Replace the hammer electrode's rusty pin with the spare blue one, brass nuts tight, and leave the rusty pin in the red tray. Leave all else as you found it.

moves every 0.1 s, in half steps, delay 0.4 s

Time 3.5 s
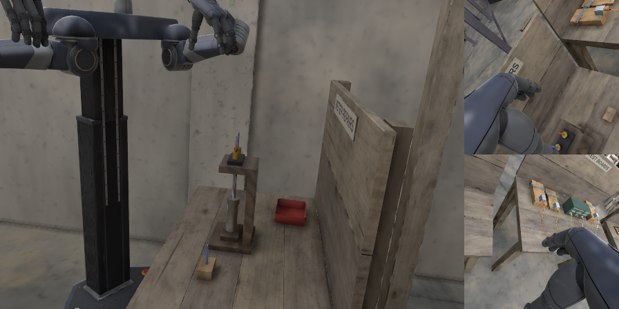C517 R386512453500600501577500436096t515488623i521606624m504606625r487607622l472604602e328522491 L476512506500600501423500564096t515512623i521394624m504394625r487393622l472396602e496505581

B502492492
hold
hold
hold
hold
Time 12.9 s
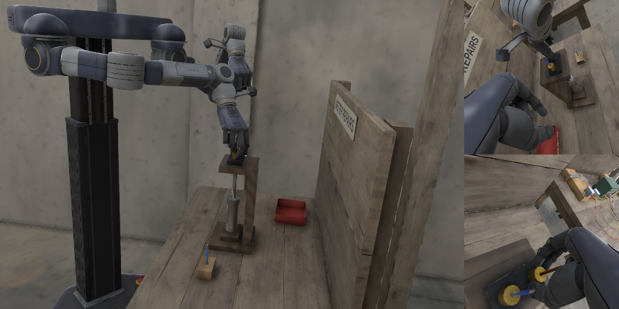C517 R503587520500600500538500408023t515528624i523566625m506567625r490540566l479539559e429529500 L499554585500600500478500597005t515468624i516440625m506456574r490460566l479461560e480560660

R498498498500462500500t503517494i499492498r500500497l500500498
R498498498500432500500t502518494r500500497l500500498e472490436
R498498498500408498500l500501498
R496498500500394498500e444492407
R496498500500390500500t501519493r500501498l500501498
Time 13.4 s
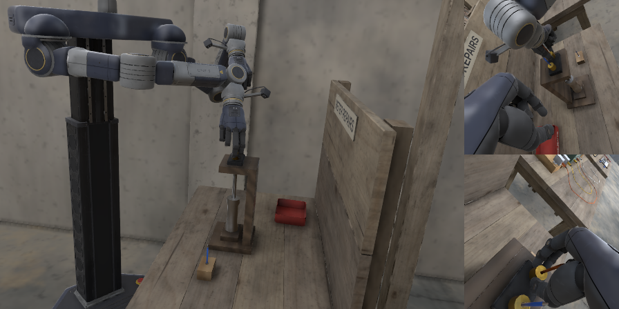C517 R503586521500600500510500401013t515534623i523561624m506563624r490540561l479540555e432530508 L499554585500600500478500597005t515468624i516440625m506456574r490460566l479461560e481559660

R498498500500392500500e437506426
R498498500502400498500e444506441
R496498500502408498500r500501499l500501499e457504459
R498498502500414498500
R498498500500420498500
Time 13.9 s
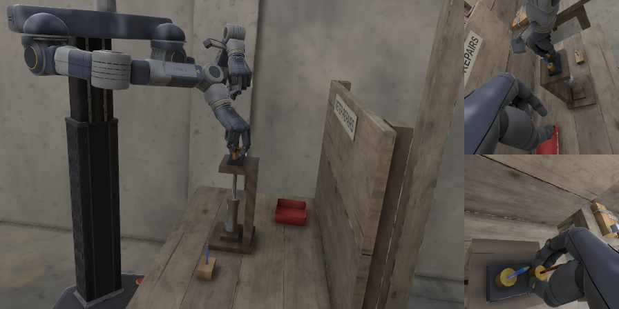C517 R503586520499600500581501442012t516534623i524560624m506562624r490540558l479540552e420529487 L499554585500600500478500597005t515468624i516440625m506456574r490460566l479461560e480560660

R498498500502422498500r499502499
R498500500502422500500
R498498500500422500500e517530521
R496498500500422498500t500513496i499495498m500494498
R496500500500424498500t500504499i500498499m500498499r500499500
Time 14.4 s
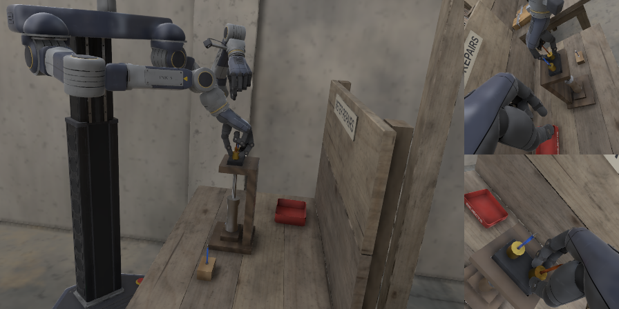C517 R503586520499600499598501522012t516534623i524560625m506562624r490542556l478542551e409532476 L499554585500600500478500597005t515468624i516440625m506456574r490460566l479461560e480560660

R498500500500440500500t500499500i500501500m500501500
R496498502500494500500t500498500i500502500m500502500e508494505
R496498502500546500500m500502500e468494468
R496498498500570500500
R496498500500576498500m500499500
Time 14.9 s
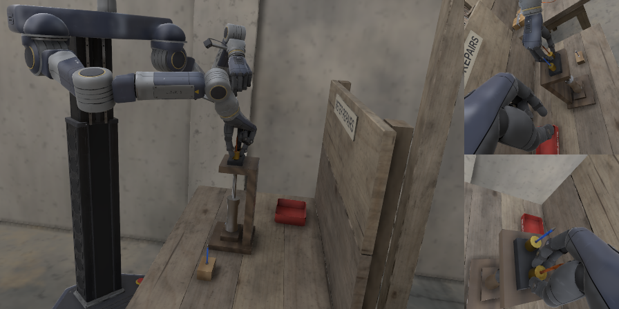C517 R503586520500600500558500581013t517533623i524561624m506562624r490543556l478542551e415540482 L499554585500600500478500597005t515468624i516440625m506456574r490460566l479461560e480560660

R498498502500578498500m500499500e478460475
R498498504500578500500e491464489
R498498504500576500500e502496502
R500498502502580500500e517524517
R500500500502588500500
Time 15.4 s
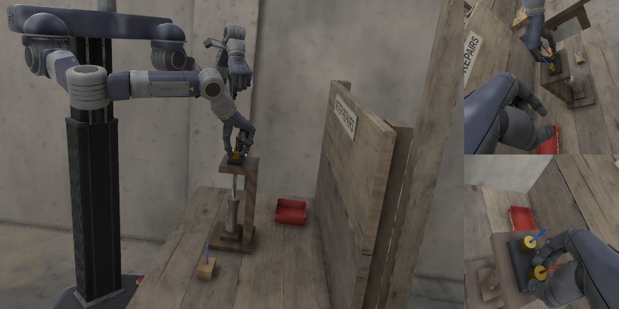C517 R503586520500600500582500557018t516531624i524563625m506564624r490542556l478542551e410538477 L499554585500600500478500597005t515468624i516440625m506456574r490460566l479461560e480560660

R498500500500596500500
R500498500498604500500
R500498498498610500500e567494578
R498498498500610500500
R498498498500608500500t499498501i500498501m500497501r500498510l501497509e562496598
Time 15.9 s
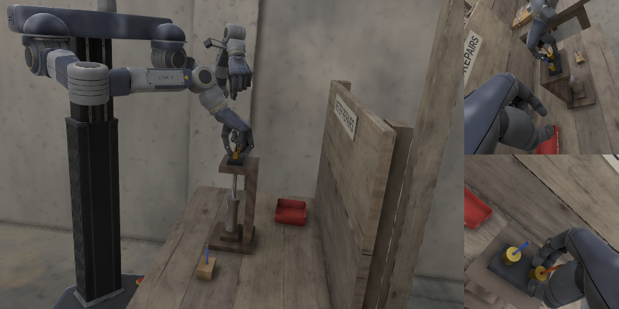C517 R503586521500600501599501484018t516530624i524563624m506564624r490542556l478542551e412536479 L499554585500600500478500597005t515468624i516440625m506456574r490460566l479461560e480560660

R496500498500594502500
R494498500498564502500i500497501m500496501
R494500500498506502500t500505499i499499499m500499499
R494500500500450500500t501514496i499496498m500495497r500501498l500501498e481498453
R494500500502414500500t501521493i498493497m500491495r500500497l501500497
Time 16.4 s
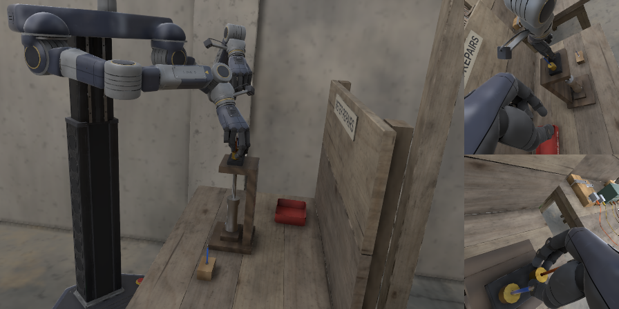C517 R504586520501600501540500408018t516530624i524563625m506563625r490541558l478541552e428535499 L499554585500600500478500597005t515468624i516440625m506456574r490460566l479461560e480560660

R494498500500398500500t500514495i499495498m500492496r500500497l501500497e446498409
R494498500500392500500t499514495i499494498m499491496r500500497l501501497
R496498500500392500500t499516495i499493498m499490496r500500497l501501497e437506424
R496498498502398500500t499518494
R496498498502404500500i499492498m500489496r500501497l500500498e453500455
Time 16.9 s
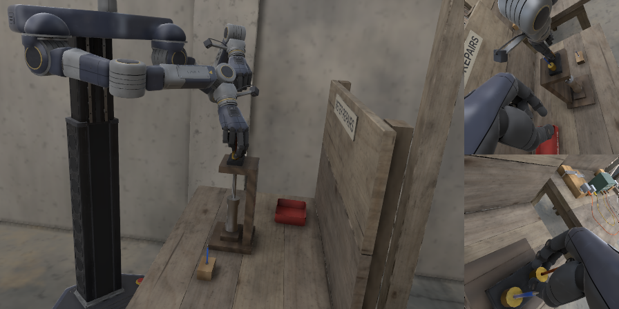C517 R504586521500600500548500412013t517533623i523559624m506562625r490541564l479539558e427534497 L499554585500600500478500597005t515468624i516440625m506456574r490460566l479461560e480559660

R496498498502412498500i499492497l500500498
R498496496500418498500
R498498496500420498500t498518494r500501498l500501498
R498498496502420500500
R498498496502418500500e519520523
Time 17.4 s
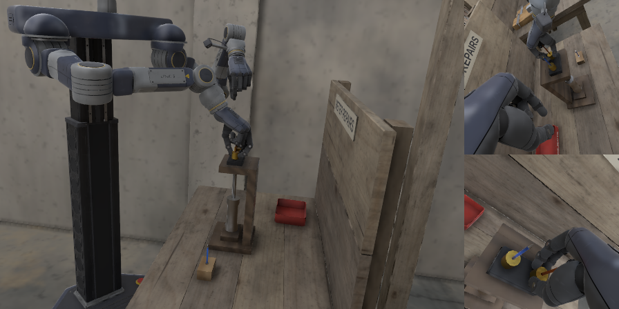C517 R503586521499600500600501491011t517534623i523559624m506561625r490541560l479540554e412535478 L499554585500600500478500597005t515468624i516440625m506456574r490460566l479461560e480560660

R498498496502420500500t497518493r500501499l500501499
R498498496500424500500
R498498498500436500500
R498498498502464500500
hold
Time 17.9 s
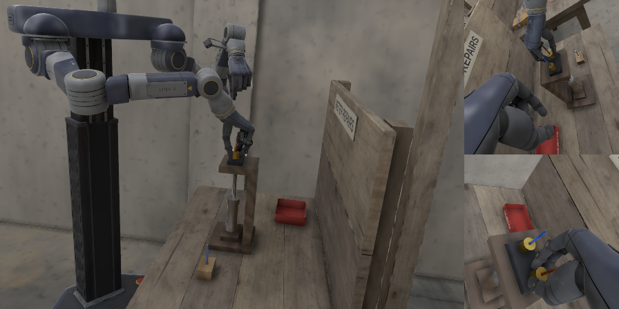C517 R503586521500600500578501563011t518534624i524558624m506561625r490542557l479541551e411541479 L499554585500600500478500597005t515468624i516440625m506456574r490460566l479461560e480560660

hold
Rt496516495m500490496
Rt498507498i499497499m500495498
Rt500499500i500501500m500501500
Rt500499500i500502500m500502500
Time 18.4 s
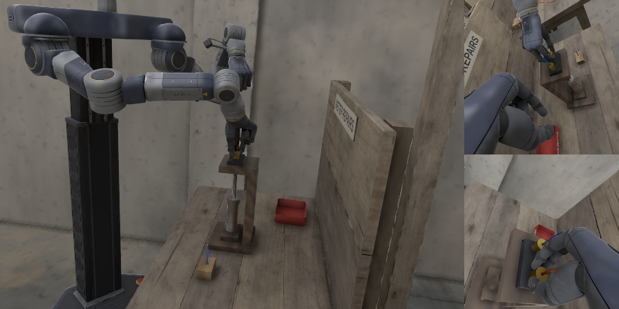C517 R502586520500600500543500590011t518534624i524558624m506561625r490543556l478542551e418541487 L499554585500600500478500597005t515468624i516440625m506456574r490460566l479461560e480560660

Rt500498500i500503500m500503500
R498498500t500498500
hold
hold
hold
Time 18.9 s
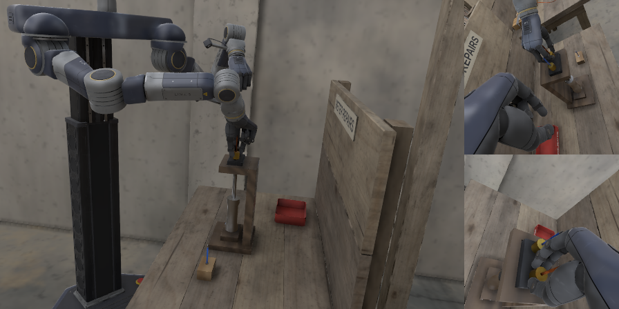C517 R503586520500600500543500590015t518532624i524560625m506563626r490543556l478542551e418541487 L499554585500600500478500597005t515468624i516440625m506456574r490460566l479461560e480560660

R496498500500520500500
R496498502500550500500e464504462
R496500500500570498500
R496498500500578498500
R496498502500580500500e472478472
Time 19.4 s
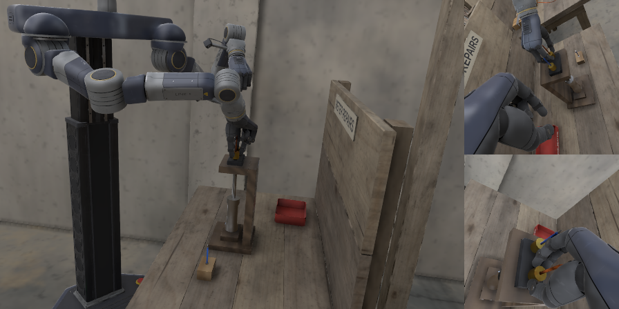C517 R503586520500600500545500589019t518530624i524562624m506565625r490543556l478542551e419541487 L499554585500600500478500597005t515468624i516440625m506456574r490460566l479461560e480560660

R498498504500580500500
R500498502502580500500e500478496
R500498502502580500500m500501500r500500501l500500501
R498498500500584500500t499499500i500501500r500499502l500499504
R498498500500588500500e540478534
